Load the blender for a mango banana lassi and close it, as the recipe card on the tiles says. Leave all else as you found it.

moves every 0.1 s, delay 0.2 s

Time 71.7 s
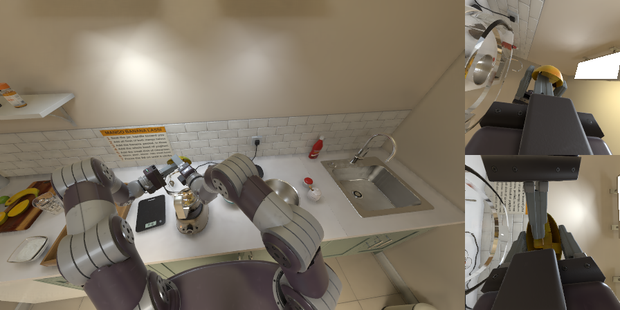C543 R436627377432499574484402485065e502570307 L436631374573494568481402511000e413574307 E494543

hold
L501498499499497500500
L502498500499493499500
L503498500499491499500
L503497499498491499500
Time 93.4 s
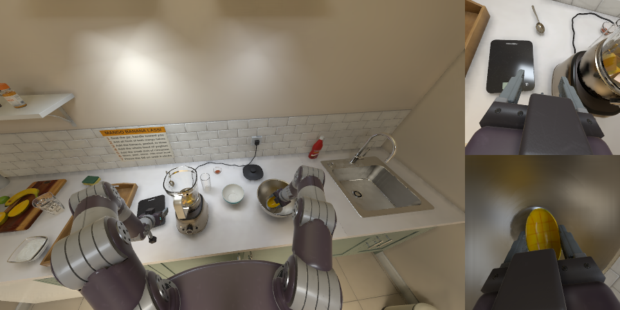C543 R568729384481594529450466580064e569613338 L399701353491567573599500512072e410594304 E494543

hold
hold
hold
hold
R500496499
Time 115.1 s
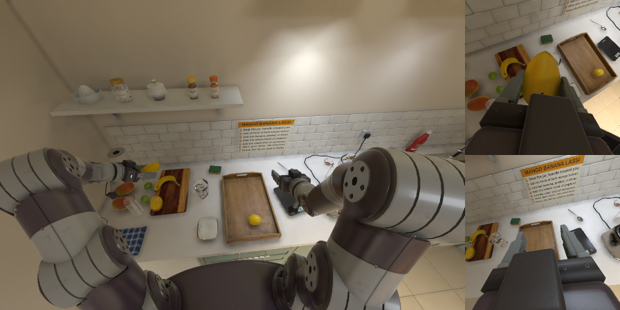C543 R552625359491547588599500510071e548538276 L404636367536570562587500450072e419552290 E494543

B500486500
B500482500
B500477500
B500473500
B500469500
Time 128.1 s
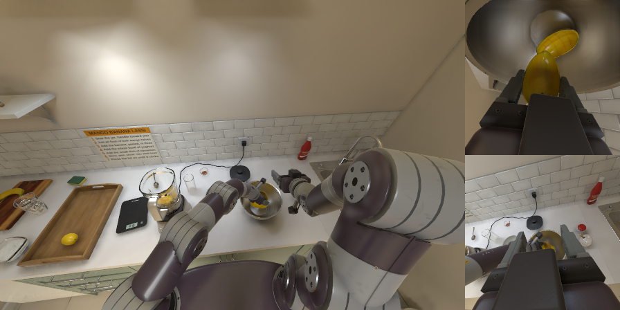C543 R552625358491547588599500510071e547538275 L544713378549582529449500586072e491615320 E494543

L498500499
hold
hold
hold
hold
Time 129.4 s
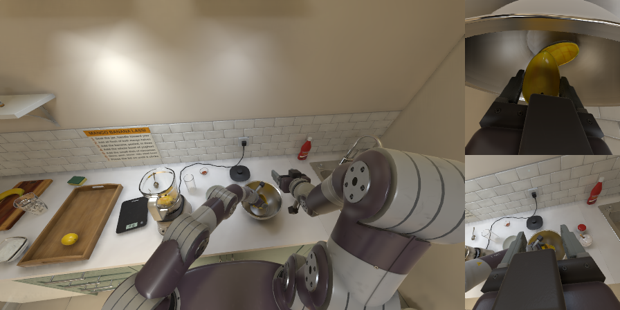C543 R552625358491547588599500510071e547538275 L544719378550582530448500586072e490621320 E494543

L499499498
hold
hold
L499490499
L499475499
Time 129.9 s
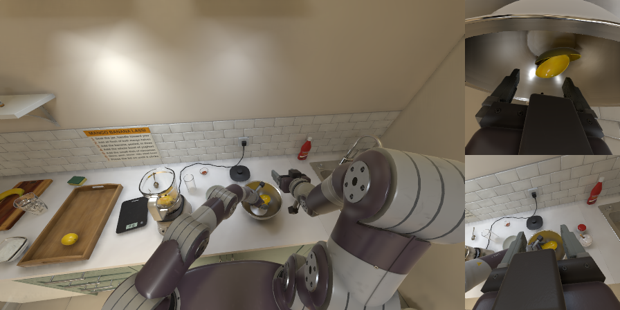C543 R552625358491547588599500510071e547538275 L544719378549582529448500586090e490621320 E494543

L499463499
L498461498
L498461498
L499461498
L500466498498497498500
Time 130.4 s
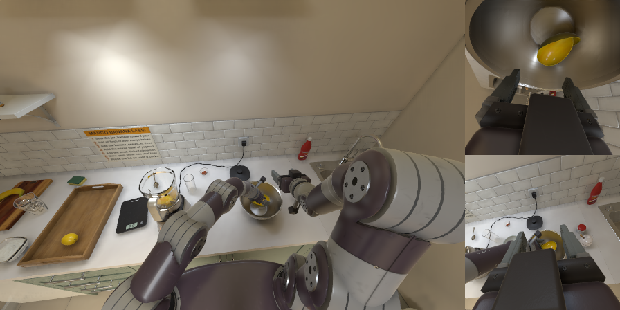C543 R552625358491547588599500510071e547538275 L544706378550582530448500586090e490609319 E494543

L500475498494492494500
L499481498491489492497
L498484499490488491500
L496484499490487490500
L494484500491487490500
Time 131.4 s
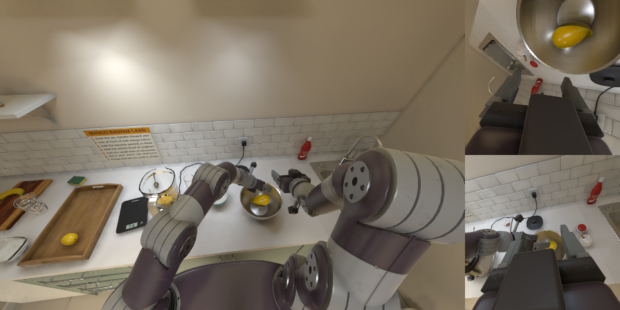C543 R552625358491547588599500510071e547538276 L540681379560575529426538555084e483588318 E494543

L484485502491487491500
L483486502491488491500
L482486502491488490500
L481486502491487490497
L480486503491487491500
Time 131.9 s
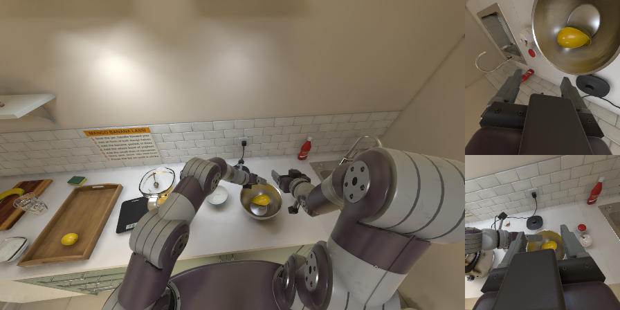C543 R552625358491547588599500510071e547538276 L532674381565569532424559528081e476582318 E494543

L479487503491487491500
L479487503492487490500
L478486502492487490497
L478486502492487491500
L478487503492487490500
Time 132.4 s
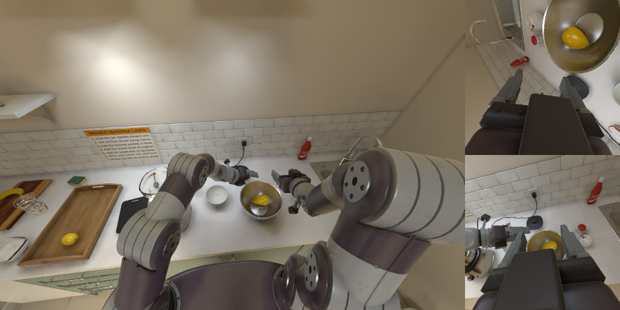C543 R552625358491547588599500510071e547538276 L522667383568563538432573500078e470578318 E494543

L478487503492486490500
L477487502492486490496
L477487502492487490500
L477487503493487490500
L477488502493486490500
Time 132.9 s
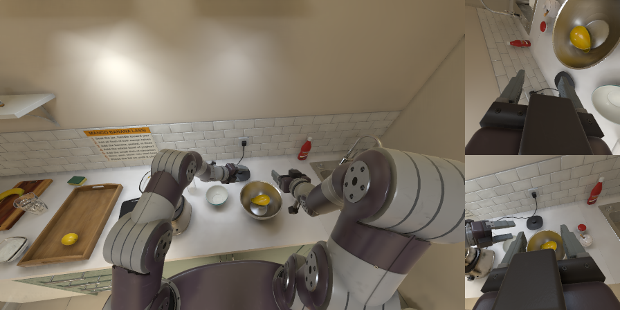C543 R552625358491547588599500510071e547538276 L510660384568556547451583473071e462572316 E494543

L477488502493486490497
L477488502493487490500
L477488502493487490500
L476488501493486490500
L476488501494486490497
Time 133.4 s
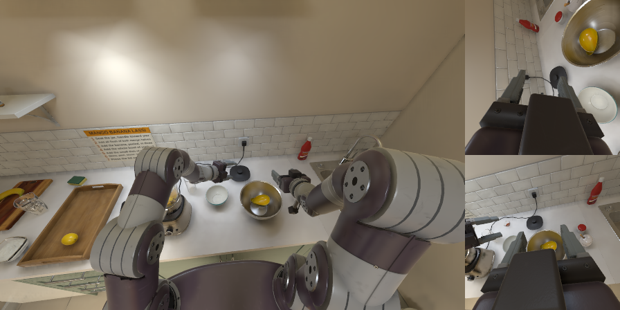C543 R552625358491547588599500510071e547538276 L498653386565550557477584451068e456568313 E494543

L476489501494486490500
L475489501494486490500
L476488501494486490500
L476489500494486490497
L476489500494486490500
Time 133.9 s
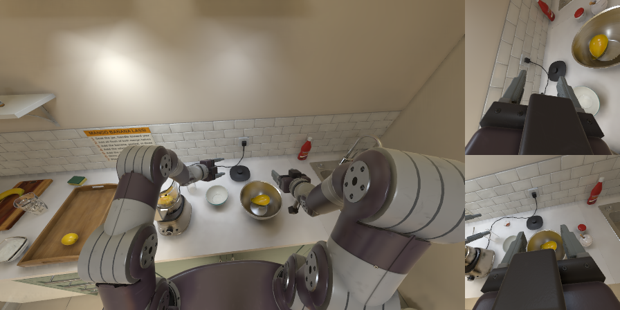C543 R552625358491547588599500510071e547538276 L483647388557545569512578439065e450563309 E494543

L476489500494486489500
L475489499494486489500
L475490499495486490500
L475490499495485490500
L475490498495485489500
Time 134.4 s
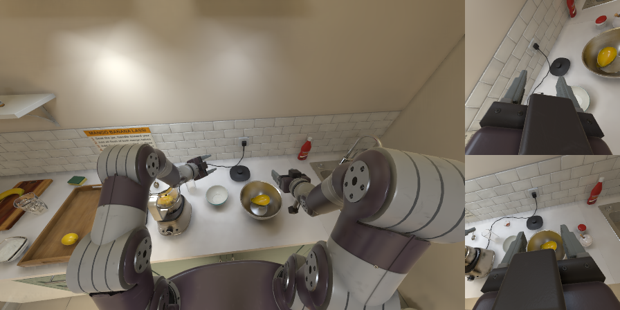C543 R552625359491547588599500510071e547538276 L470641388547543577544565438062e446558304 E494543

L475490498495486490500
L475491498495486490500
L475491498495485489500
L476490497495485489500
L475491497496486490500
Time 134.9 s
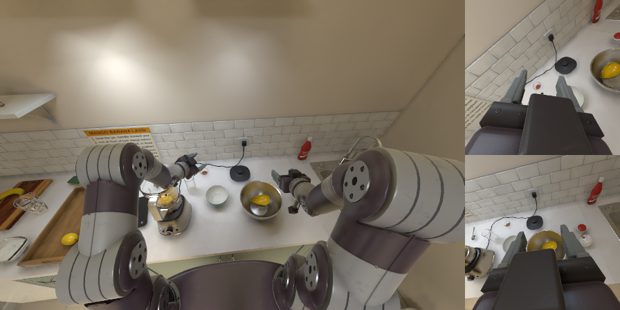C543 R552625359491547588599500510071e547538276 L457637388534543584569549447062e443555300 E494543

L475491497496486490500
L475492496496485489500
L475491496496485489500
L475491496496485490500
L475492495496485490500
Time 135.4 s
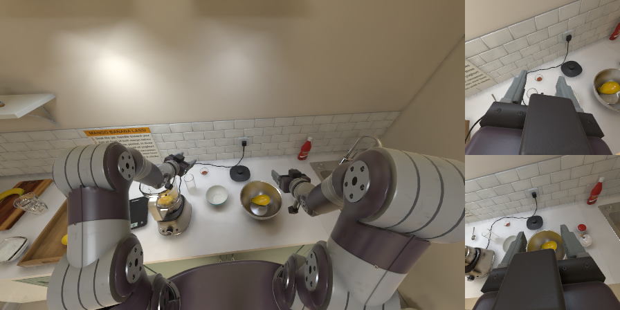C543 R552625359491547588599500510071e547538276 L442632386518544588591526468062e441550294 E494543

L476492495497485490500
L476492496497485490500
L475492495497485489500
L481493496497489492500
L491496497499495497500
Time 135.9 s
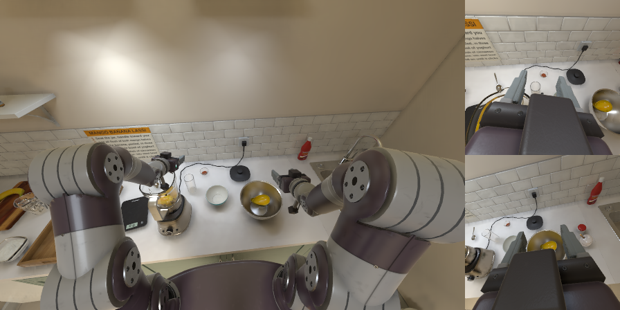C543 R552625359491547588599500510071e547538276 L430628385504548588599507492062e440548290 E494543

hold
L500499499500500500500
hold
hold
hold
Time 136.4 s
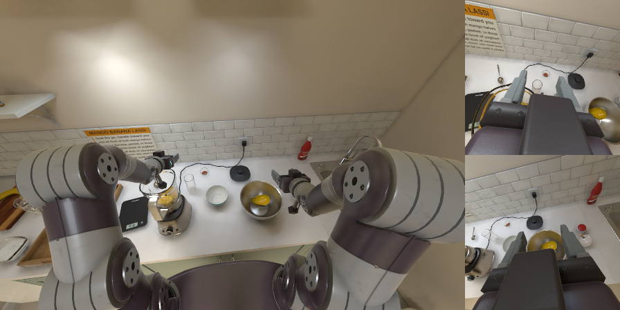C543 R552625359491547588599500510071e548538276 L425627384499550587600500502062e439546289 E494543

hold
L501499499
hold
L501499498
L501499498
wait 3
B500502500
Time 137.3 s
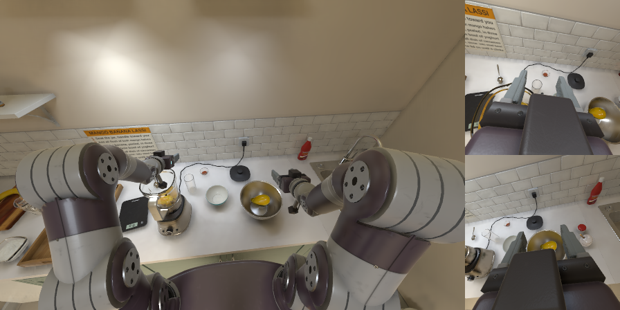C543 R552625359491547588599500510071e547538276 L425627384499550587600500502062e440546289 E494543

B500505500
B500509500
B500514500
B500518500
B500522500
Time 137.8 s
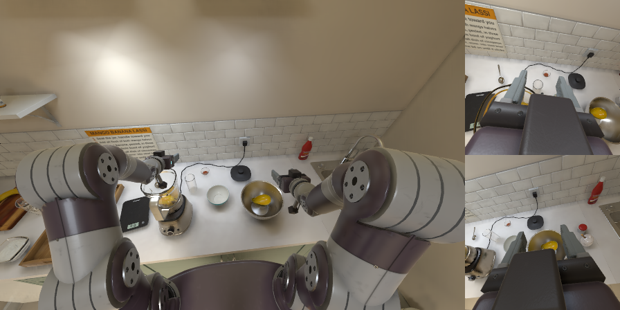C543 R552625359491547588599501510071e547538276 L425627384499550587600500502062e439546288 E494543

B500526500
B500529500
B500533501
B500536501
B500540500
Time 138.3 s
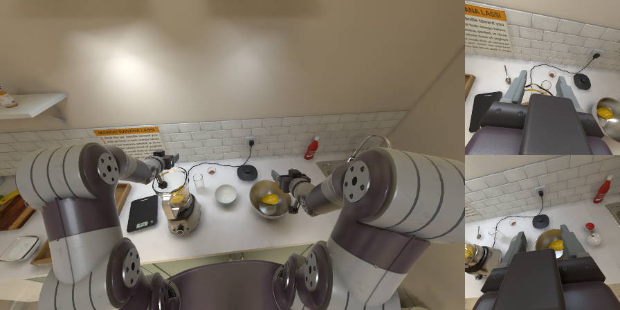C543 R552625359491547588599500510071e547538276 L425627384499550587600500502062e439546288 E494543

B500544500
B500547500
B500550500
B500552500
B500555501
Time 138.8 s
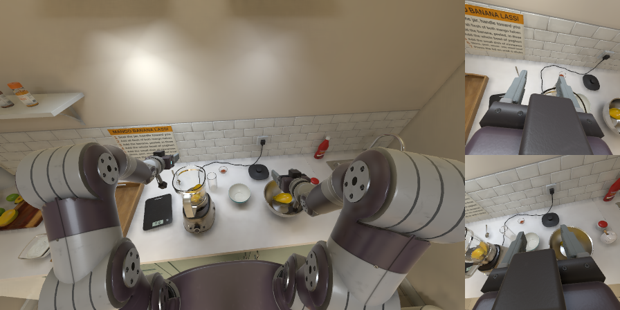C543 R552625359491547588599500510071e550538276 L425627384499550587600500502062e442546289 E494543

B500558501
B500561500
B500562500
B500564501
B500567501
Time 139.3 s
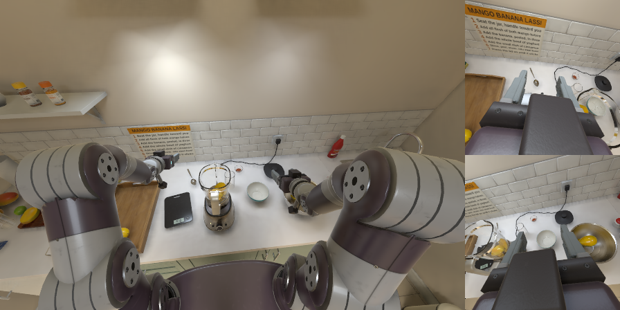C543 R552625359491547588599500510071e550538276 L425627384499550587600500502062e443546289 E494543

B500569500
B500570500
B500571501
B500572501
B500573500
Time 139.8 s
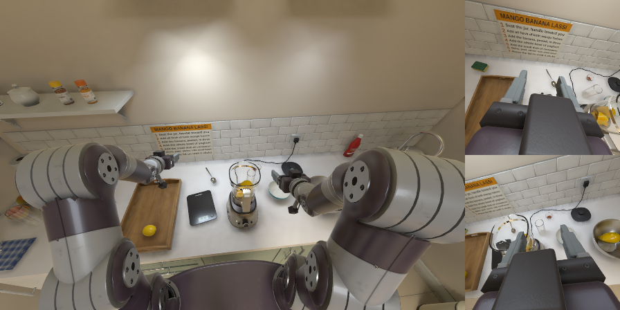C543 R552625359491547588599500510071e551538276 L425627384499550587600500502062e443546289 E494543

B500573500
B500574500
B500573501
B500574501
B500574500
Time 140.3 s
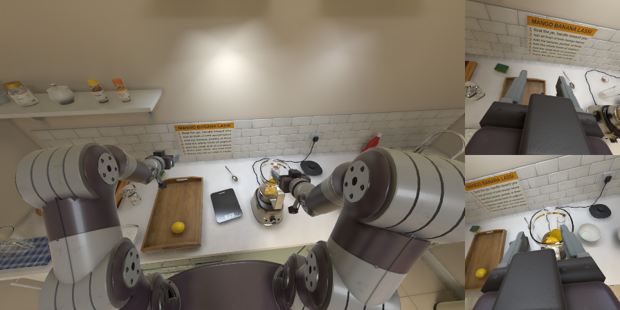C543 R552625359491547588599500510071e552538276 L425627384499550587600500502062e444546289 E494543

B500572500
B500571501
B500572501
B500571500
B500568500
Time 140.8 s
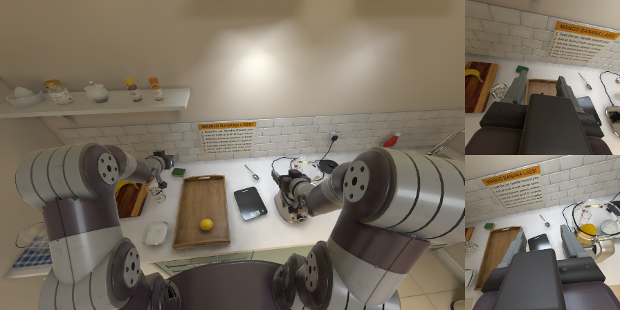C543 R552625359491547588599500510071e547538276 L425627384499550587600500502062e439546289 E494543

B500566501
B500565501
B500563500
B500560500
B500558500
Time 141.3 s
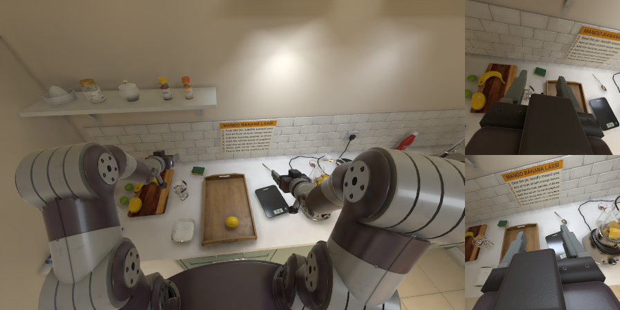C543 R552625359491547588599500510071e548538276 L425627384499550587600500502062e440546289 E494543

B500555500
B500552501
B500550501
B500548500
B500544500
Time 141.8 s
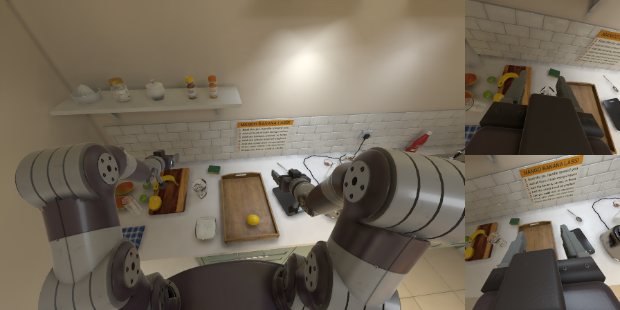C543 R552625359491547588599500510071e548538276 L425627384499550587600500502062e440546289 E494543

B500540500
B500536500
B500533500
B500530501
B500526501
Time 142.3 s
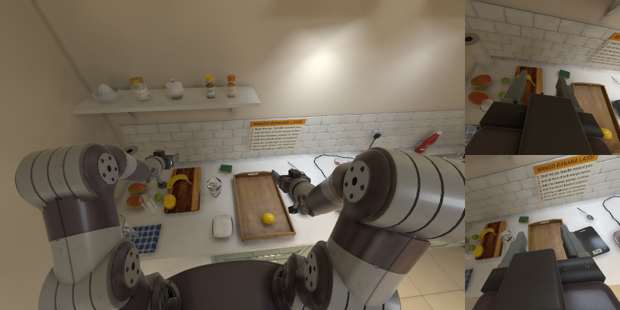C543 R553625359491547588599500510071e550538276 L425627384499550587600500502062e442546289 E494543

B500522500
B500518500
B500514500
B500510500
B500506500
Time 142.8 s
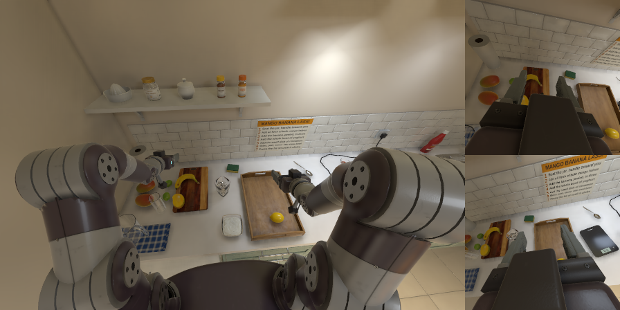C543 R553625359491547588599500510071e549538276 L425627384499550587600500502062e441546289 E494543

hold
hold
hold
R501502499 L501501499
R500507499e500508500 L500507499e500508500
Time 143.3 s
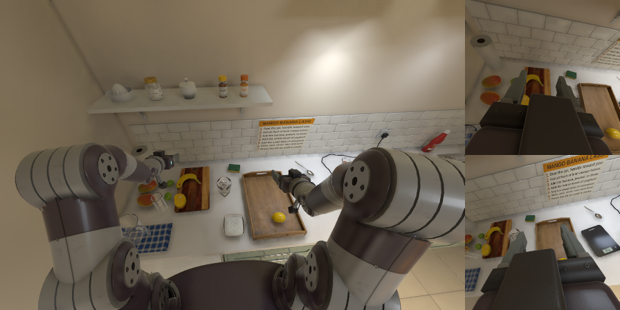C543 R552625359491547588599500510071e548538276 L425627384499550587600500502062e440546289 E494543

R499514499e499516498 L499514499e500516499
R499520498e500521500 L499520499e500521500
R500524498e502522506 L500524499e499523503
R501525499e502522506 L501525499e499522503
R501521500e500521501 L501520499e500521500
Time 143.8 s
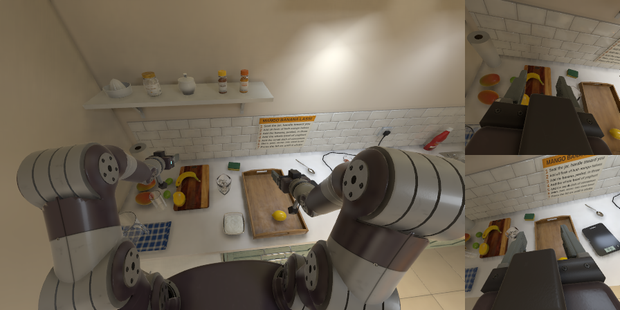C543 R552626359491547588599500510071e548537277 L425628384499550587600500502062e440545289 E494543

R500520499e499521499 L500519498e500521499
R499520498e500521499 L500520498e500521500
R500519498e499521499 L500519498e500521500
R500519498e500520499 L500519499e500521500
R500519499e499520499 L500519499e500520500
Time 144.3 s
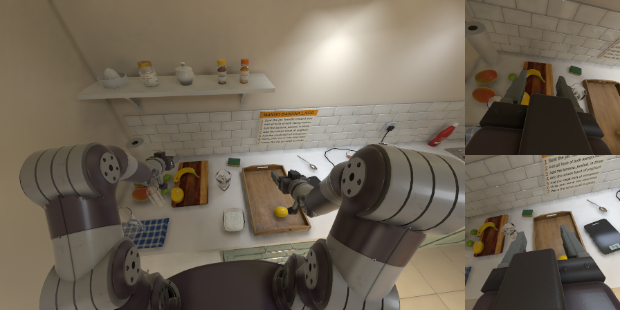C543 R552627359491547588599500510071e548539278 L425628384499550587600500502062e439547290 E494543

R500515499e498519494 L500515499e501518497
R500507499e498512492 L500507499e501512496
L500501498
hold
hold
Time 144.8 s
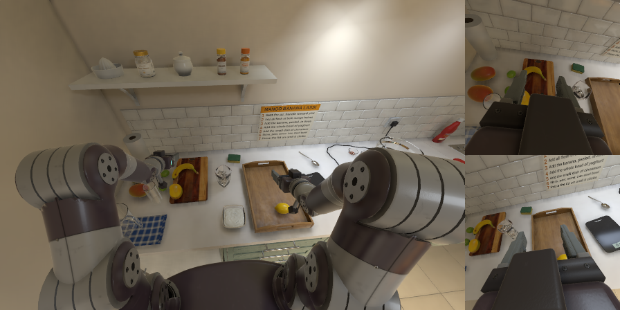C543 R552625358491547588599500510071e547538275 L425626384499550587600500502062e440546288 E494543

hold
L499503501499500500500
L492516510496501499500
L484530521492502498500
L480538526490501498500
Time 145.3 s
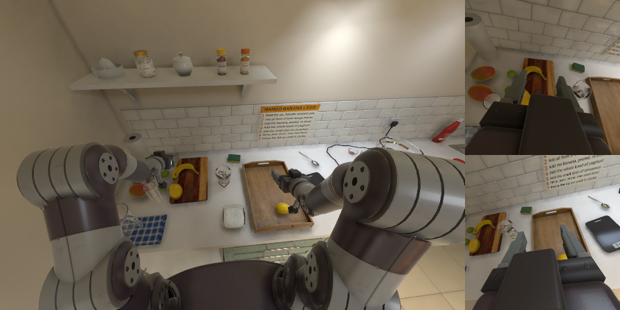C543 R552625359491547588599500510071e547538276 L424628385499551586600500501062e439547289 E494543

L480540525491500498500
L481540524492500499500
L482539523492500500500
L483539521493499500500
L483539521494499501500
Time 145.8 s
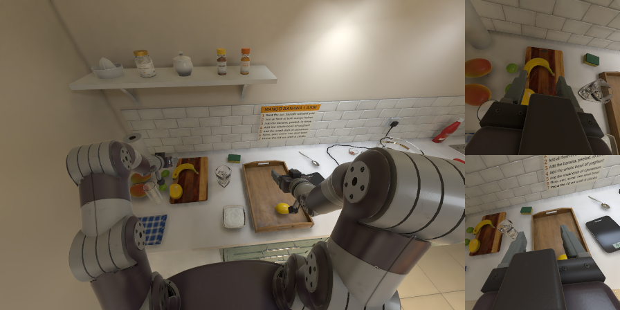C543 R552625358491547588599500510071e548538275 L415650398503565576600496499062e431560307 E494543

L484540521495498502500
L485540520496498502500
L488537519497498502500
L490535518498498502500
L494532518499501502500
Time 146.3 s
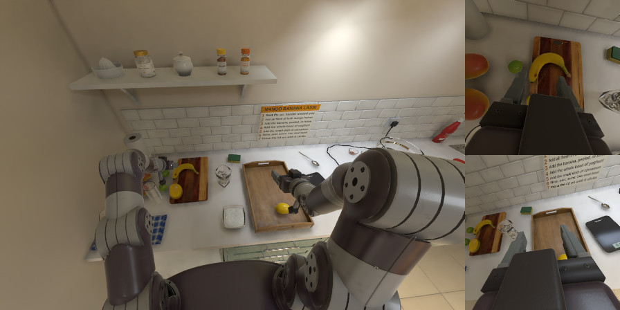C543 R552625358491547588599500510071e548538275 L406673409501574568600498502062e425580322 E494543

L497528518500503502500
L499516511500502501500
L500505503
hold
hold
